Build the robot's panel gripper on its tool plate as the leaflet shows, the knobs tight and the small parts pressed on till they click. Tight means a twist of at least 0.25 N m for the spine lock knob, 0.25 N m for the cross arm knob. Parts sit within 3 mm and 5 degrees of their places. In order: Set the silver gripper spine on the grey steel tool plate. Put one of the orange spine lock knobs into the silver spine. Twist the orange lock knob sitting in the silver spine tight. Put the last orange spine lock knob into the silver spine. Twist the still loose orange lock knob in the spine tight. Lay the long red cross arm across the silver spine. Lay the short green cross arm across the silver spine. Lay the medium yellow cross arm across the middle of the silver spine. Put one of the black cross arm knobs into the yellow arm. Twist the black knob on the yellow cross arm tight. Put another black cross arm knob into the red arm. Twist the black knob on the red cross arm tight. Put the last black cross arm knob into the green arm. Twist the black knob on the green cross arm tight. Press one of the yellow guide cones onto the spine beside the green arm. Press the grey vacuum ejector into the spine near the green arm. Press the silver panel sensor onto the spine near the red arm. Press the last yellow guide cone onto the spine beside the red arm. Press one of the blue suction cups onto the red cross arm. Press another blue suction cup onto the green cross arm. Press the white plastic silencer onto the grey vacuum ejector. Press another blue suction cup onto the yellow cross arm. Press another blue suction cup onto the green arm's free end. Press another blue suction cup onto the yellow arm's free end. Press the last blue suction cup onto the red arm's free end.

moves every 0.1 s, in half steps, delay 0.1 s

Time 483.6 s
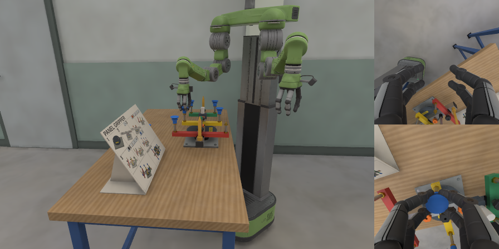C519 R496591590500600500536500593007t518488646i518511645m482512646r482489645e539549651 L603565484500600501429501430050t518533647i518467647m482467646r482533647e612529556

R501512504t500502499i502499500m502497499r502500500
R501514504i502500500m502498499r501500500
R501514504i502499500m502498499r501501500
Rt499504498i502498499m502496499r502504499
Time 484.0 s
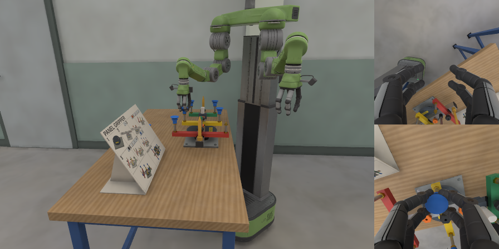C519 R496592590500600499536501593008t519487646i518511644m482512644r482488645e539550650 L603565484500600501429501430050t518533647i518467647m482467646r482533647e612529556

Rt499507497i502495499m502493498r502507498
Rt499508497i502494498m502492498r502508497
Rt499506498i502495499m502493498r501507498
R501506504t500502500i501498500m501498500r500502500
R501500504t500499500i500501500m500501500r500499500
R501498504t500498500i500502500r500498500
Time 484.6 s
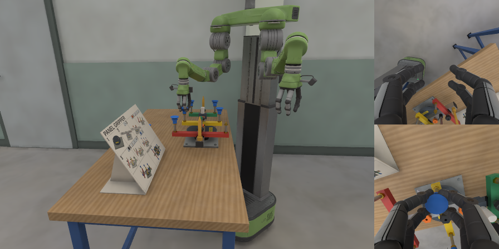C519 R496592589500600500537500593009t519486646i518511644m482512645r482488645e539549650 L603565484500600501429501430050t518533647i518467647m482467646r482533647e612529556

Rt500498500i500503500m500502500r500498500
Rt500498499i500503500m500503500r500497500
R501496504t500494500i500508501m500507501r500493501
R501494503t499486500i500517502m500516501r500485501
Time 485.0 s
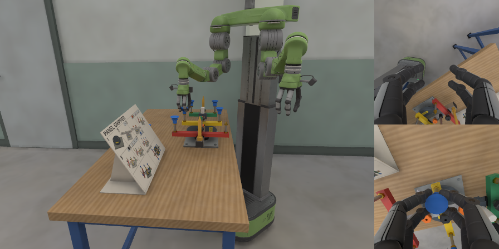C519 R496592590500600500536500593013t519484646i518513644m482514645r482485645e539549650 L603565484500600501429501430050t518533647i518467647m482467646r482533647e612529556

R501492503t499482500i500517502m500516501r500482501
R501482503t499489500m500511501r500488501
R499470504t500497501i500506501m500505501
R494454506500502500500t500501501
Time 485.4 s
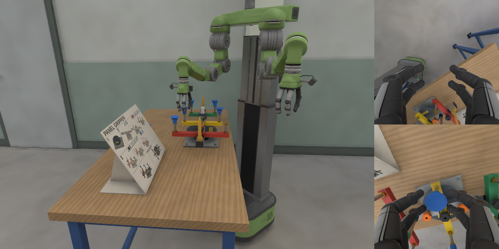C519 R496589590500600500536500593046t518467646i518530646m482530646r482469646e539548650 L603565484500600501429501430050t518533647i518467647m482467646r482533647e612529556

R488446513t500498500i500504500m500504500r500497500
R466454529500506500500i500503500
R444474545500508500500m500503500
R420498561500512500500
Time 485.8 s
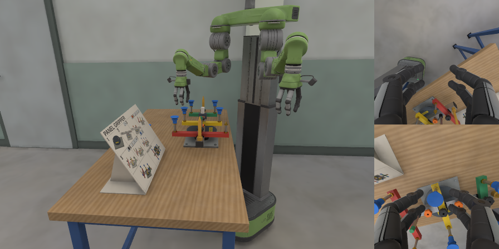C519 R489580594500600500540500592051t518466646i518533646m482533646r482466647e536541651 L603565484500600501429501430050t518533647i518467647m482467646r482533647e612529556

R404516573500514500500
R396530577500514500500
R396538577499514502500
R399544575501514503500
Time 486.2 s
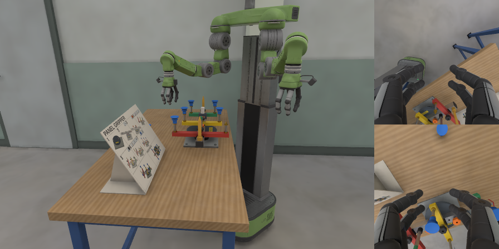C519 R471584607501600500547500588052t518466646i518534646m482534647r482466646e530542653 L603565484500600501429501430050t518533647i518467647m482467646r482533647e612529556

R401548574501516503500
R405556571499516502500
R406564567499518502500
R408570566499518502500
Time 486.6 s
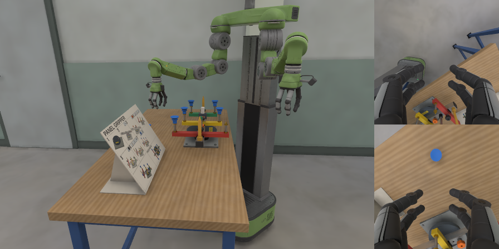C519 R451595621501600500557499582052t518466646i518534646m482534647r482466646e519546656 L603565484500600501429501430050t518533647i518467647m482467646r482533647e612529556

R413572563499516504500
R426574554499514504500
R443570543501510504500
R466556527501506504500
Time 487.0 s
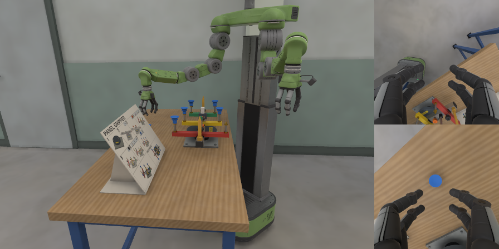C519 R433612634502600500566499575052t518466646i518534646m482534647r482466646e506549659 L603565484500600501429501430050t518533647i518467647m482467646r482533647e612529556

R485538514
R497518503499502504500
R502506501
hold
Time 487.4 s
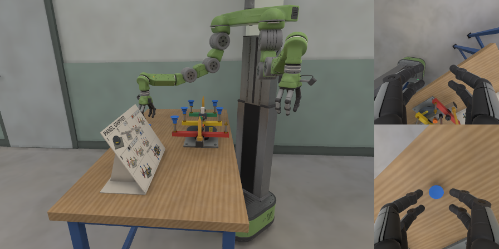C519 R431617636500600500567500574052t518466646i518534646m482534647r482466646e504550660 L603565484500600501429501430050t518533647i518467647m482467646r482533647e612529556

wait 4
R502498501
hold
hold
hold
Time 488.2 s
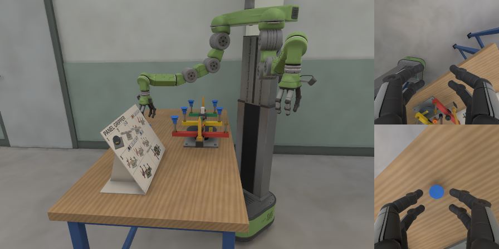C519 R431617635500600500567500574052t518466646i518534646m482534647r482466646e505551660 L603565484500600501429501430050t518533647i518467647m482467646r482533647e612529556

R502516501
R503534499
R505558497
R504568499500498500500
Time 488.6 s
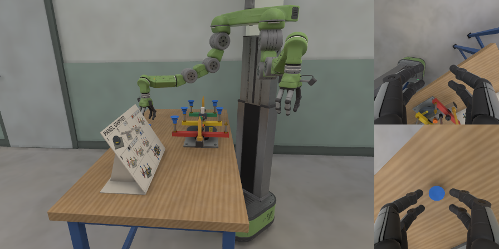C519 R431623635500600500567500574052t518466646i518534646m482534647r482466646e504552659 L603565484500600501429501430050t518533647i518467647m482467646r482533647e612529556

R504560499
R502538501
R501516503
R501504503
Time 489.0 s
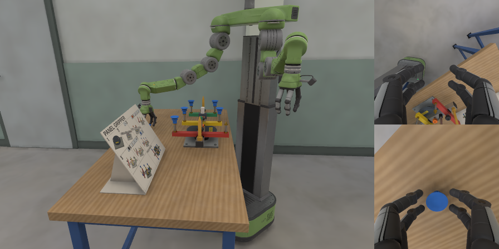C519 R432633635501600500566500575052t518466646i518534646m482534647r482466646e503553659 L603565484500600501429501430050t518533647i518467647m482467646r482533647e612529556

hold
hold
R501500503500502500500t500502500i500497500m500497500r500503500
R501502504t500503499i500495499m500495499r500505499
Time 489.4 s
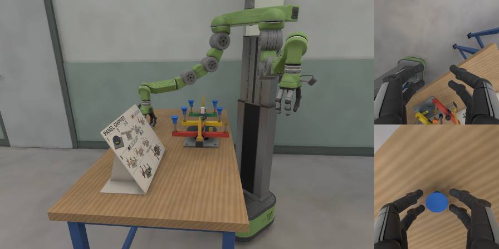C519 R432633635500600500567500574051t518466646i518533646m482534647r482466646e503554659 L603565484500600501429501430050t518533647i518467647m482467646r482533647e612529556

Rt500513498i500482496m500481496r500519496
Rt500504500i500497500m500497500r500503500
Rt500507501i500495501m500495501r500505501
Rt500508501i500495502m500495502r500505502
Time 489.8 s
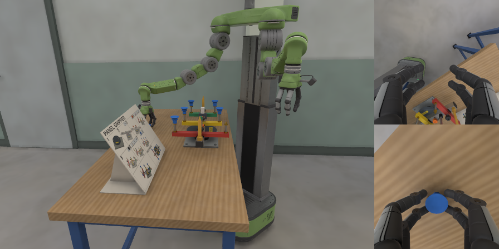C519 R431633635500600500567500574035t518474646i518525646m482525646r482475646e503554659 L603565484500600501429501430050t518533647i518467647m482467646r482533647e612529556

Rt500510501i500490501m500490501r500510501
Rt500505499i500495499m500495499r500505499
Rt500513495i500480492m500480492r500520492
Rt500502500i500498500m500498500r500502500
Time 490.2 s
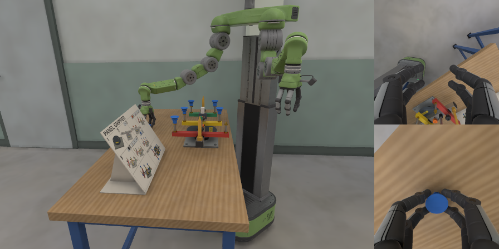C519 R431633635500600500567500574019t518482646i518517646m482517646r482483646e503554659 L603565484500600501429501430050t518533647i518467647m482467646r482533647e612529556

Rt500502499i500496499m500496499r500504499
Rt500510496i500485494m500485494r500515494
Rt500521489i500471484m500471483r500529484
Ri500473485
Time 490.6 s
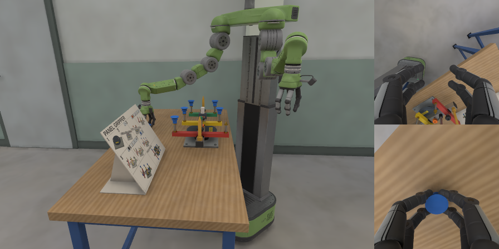C519 R431633635500600500567500574008t519487644i518511644m482511644r482489644e503554659 L603565484500600501429501430050t518533647i518467647m482467646r482533647e612529556

Rt500518491i500474486m500474486
Rt499516493i500476488m500477488r500517493
Ri500477489m500478489r500515494
Rt499515493i500478489m500479489
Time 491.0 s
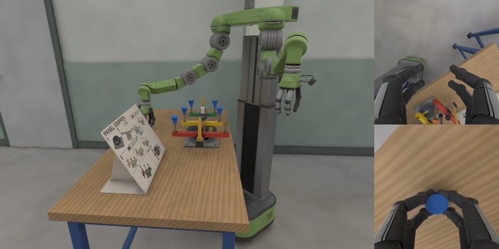C519 R431633635500600500567500574006t519489644i518510644m482509644r482494641e503554659 L603565484500600501429501430050t518533647i518467647m482467646r482533647e612529556

R501496503t499513494i500479490m500481490r500513495
R501484503t499512495i500481491m500482491r500511496
R504468501i500482492m500483492r500510497
R510446495500498500500t499511495m500484492r500509497
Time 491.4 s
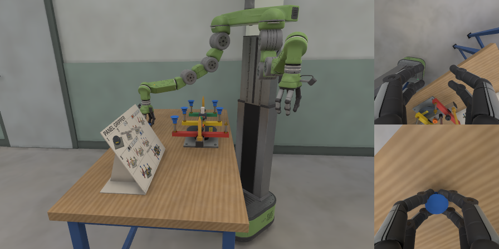C519 R431630635500600500567500574006t520488644i518510644m482509644r482494642e504554659 L603565484500600501429501430050t518533647i518467647m482467646r482533647e612529556

R520428483500496500500t498511496i500483493m500486494r501508498
R538416459500490500500t498510496i501484493r501507498
R557412438500486500500i501485493m501487494r501506499
R572418424501482498500t498509496i501486494m501488495r501505499
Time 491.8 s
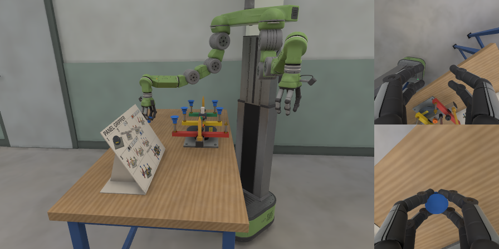C519 R437617630499600500564501577006t520488645i518511644m482509644r482494642e508553658 L603565484500600501429501430050t518533647i518467647m482467646r482533647e612529556

R579426416501482498500t498508497i501487495m501489496r501504500
R582430411501480498500i501488495m501490496r501503500
R584434411501480498500t498507497i501488495m501491496r501502501
R584438413501480498500i501489495m501491496r501502500
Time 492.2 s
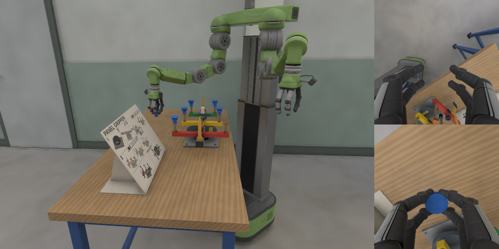C519 R452602612498600500553501585007t520488645i518511644m482509644r482493643e517551653 L603565484500600501429501430050t518533647i518467647m482467646r482533647e612529556

R586440414501480498500i501490496m501492496r501501501
R588440412499478497500t498507497i501490496m501493497r501500501
R590440413499478497500i501490496m501493497r501500501
R593442416501480496500i501490496m501492496r501500501
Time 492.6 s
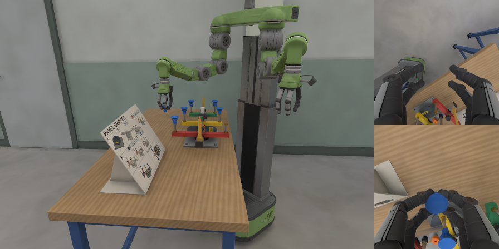C519 R472588592499600500538501592007t519488645i518511644m482509644r482492643e526545645 L603565484500600501429501430050t518533647i518467647m482467646r482533647e612529556

R598446422501482498500i501490496m501492496r501501501
R604456423499482497500i501489496m501492496r501502501
R609468427499482497500i501489496m501491496r501502501
R613476428501482498500i502489496m502491496r502502501
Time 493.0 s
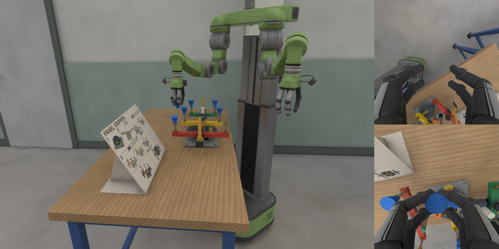C519 R493579575499600500526500596007t519488645i518511644m482509644r482492643e533539638 L603565484500600501429501430050t518533647i518467647m482467646r482533647e612529556

R613480428500484500500i502489496m502491496r502501501
R614484429499484497500i502489496m502492496r502501501
R614486431499484497500i502489496m502492496r502501501
R616490431498482499500i502490496m502492496r502501501
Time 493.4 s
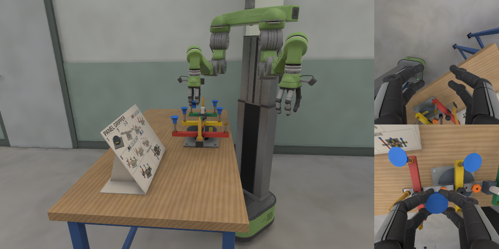C519 R513576562499600501516500599007t519488645i518511644m482509644r482492643e539537632 L603565484500600501429501430050t518533647i518467647m482467646r482533647e612529556

R614492431498482499500i502490496m502492496r502501501
R611498432498484499500i502490496m502492496r502501501
R606506437498486499500i502490496m502492496r502501501
R592518447498488499500i502490496m502492496r502501501
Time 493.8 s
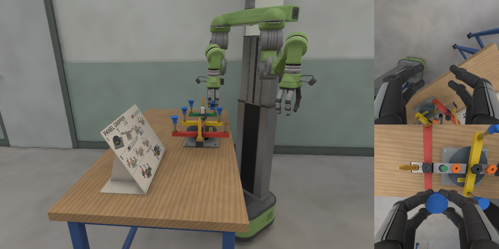C519 R536575547499600501504499600007t519488645i518511644m482510645r482492643e547535621 L603565484500600501429501430050t518533647i518467647m482467646r482533647e612529556

R574528458496490499500i502489496m502492496r502501501
R548538475496492499500i502489496m502492496r502502501
R524544489i502489496m502492496r502502501
R507538498i502489496m502492496r502502501
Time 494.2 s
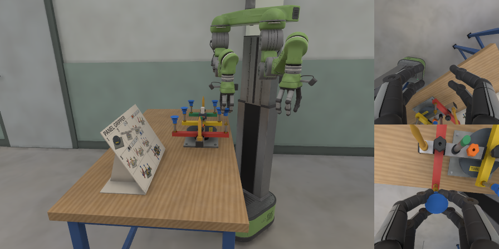C519 R550583539499600501497499600007t519488645i518511644m482510645r482492644e555538614 L603565484500600501429501430050t518533647i518467647m482467646r482533647e612529556

R499524502i502489496m502492496r502501501
R499510504i502489496m502492496r502501501
Ri502490496m502492496r502501501
Ri503490496m503492496r502501501e498476499
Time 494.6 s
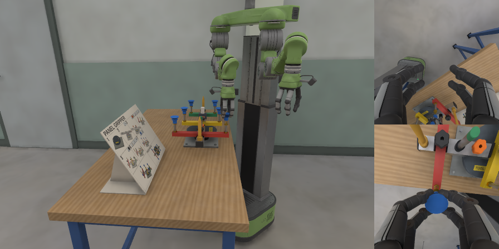C519 R550587539499600500497500600007t519488645i518511644m482510645r482492644e555540615 L603565484500600501429501430050t518533647i518467647m482467646r482533647e612529556

Ri503490496m503492496r502501501
Ri503490496m503492496r502501501e501478498
Ri503489496m503492496r502501501e499482497
Ri503489496m503491496r502501501e499480497
Ri503489496m503491496r502501501
R501504504i503489496m503491496r502501501
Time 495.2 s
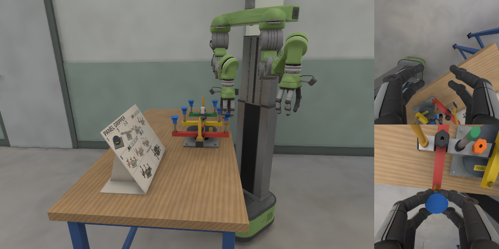C519 R550587539499600500498500600007t519488645i518511644m482510645r482492644e555539615 L603565484500600501429501430050t518533647i518467647m482467646r482533647e612529556

R501508504501500498500i503489496m503491496r502501501
R501510504i503490496m503491496r502501501
R499510502i503490496m503491496r502501501
R499510502i503490496m503492496r502501501
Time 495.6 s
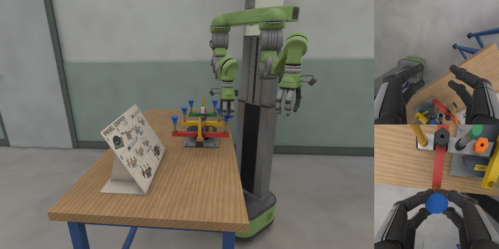C519 R550589539500600500498500600007t519488645i518511644m482510645r482492644e554540615 L603565484500600501429501430050t518533647i518467647m482467646r482533647e612529556

R499510504i503490496m503492496r502501501
R501510504i503490496m503492496r502501501
R501512504i503489495m503491495r502501500
R501512503i503489495m503491495r502502500
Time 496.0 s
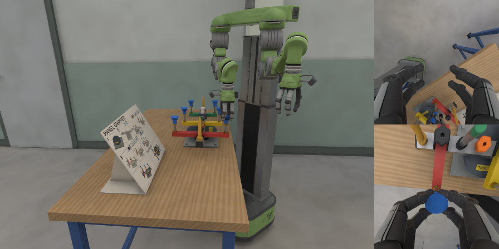C519 R550591539500600500498500600007t519488645i518511644m482510645r482492644e554542615 L603565484500600501429501430050t518533647i518467647m482467646r482533647e612529556

R499510502i503489495m503491495r502502500
R501512504t498508496i503488495m503490495r502503500
R501514504t498510496i503486495m503488495r503505500
Rt498511495i503484493m504487494r503506499
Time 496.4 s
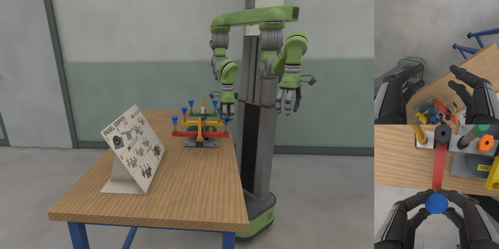C519 R550592539501600500497500600007t519488645i518511644m482509644r482492643e554542615 L603565484500600501429501430050t518533647i518467647m482467646r482533647e612529556

Rt498512495i504483493m504486494r503507499
Ri504483493m504486494r503507499
Ri504484493m504486494r503507499
R501510504t499507497i502490496m502492496r502504499
R501504504t500501500i500498500m500498500r500501500
R501498504t500499500i500501500m500501500r500499500
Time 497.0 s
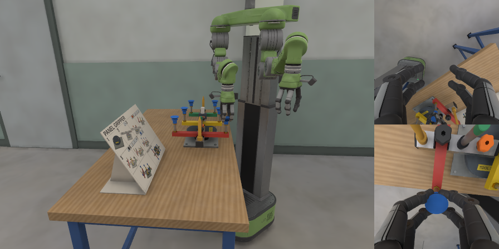C519 R550592538501600500497500600008t520488645i518511644m482509644r482492643e554542614 L603565484500600501429501430050t518533647i518467647m482467646r482533647e612529556

Rt500498500i500501500m500502500r500498500
R501498504t499498499i500502500m500502500r500498500
R501496504t499498499i500503500m500503500r500497500
Rt499492500i500510502m500512502r500488502
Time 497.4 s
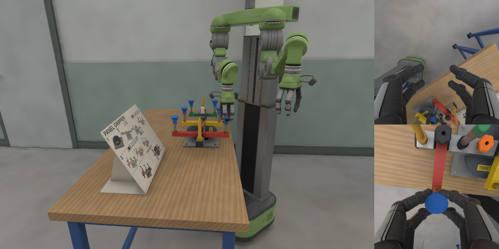C519 R550592538500600501497500600013t520484645i518513644m482510643r482490643e554542615 L603565484500600501429501430050t518533647i518467647m482467646r482533647e612529556

R499492504t499484501i500519502m500522502r500478503
R499486502t499482501i500520502m500519502r500476503
R501478503t499490501i500511501m500511501r500487502
R502460507t500498501i500503501m500504501r500496501
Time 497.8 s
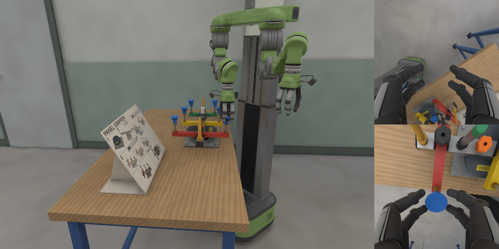C519 R550590538500600500497500600047t519468646i518531646m482529646r482469646e554541615 L603565484500600501429501430050t518533647i518467647m482467646r482533647e612529556

R504430514t500502501
R509404524t500495500i500506500m500507500r500495500
R515386540t500491500i500509500m500510500r500491500
R517384552i500509500
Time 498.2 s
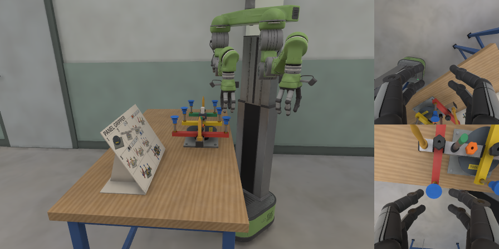C519 R551575541500600499498501600052t518465647i518534646m482533646r482466647e555536616 L603565484500600501429501430050t518533647i518467647m482467646r482533647e612529556

R519392554
R517412547
R511438533
R506464521
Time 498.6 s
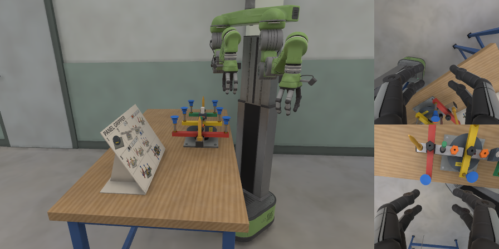C519 R555554551500600499498501600066t518459647i518541646m482541646r482460647e556520624 L603565484500600501429501430050t518533647i518467647m482467646r482533647e612529556

R503484509e501468504 Le499504497
Re501482498
hold
hold
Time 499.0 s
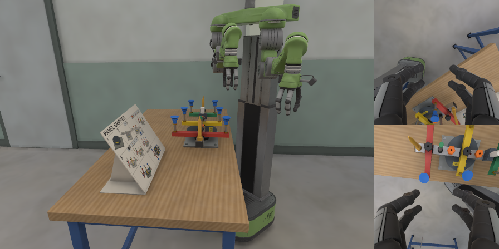C519 R555552552500600500498500600066t518459647i518541646m482541646r482459647e557516625 L603565484500600501429501430050t518533647i518467647m482467646r482533647e612529556

hold
hold
hold
hold
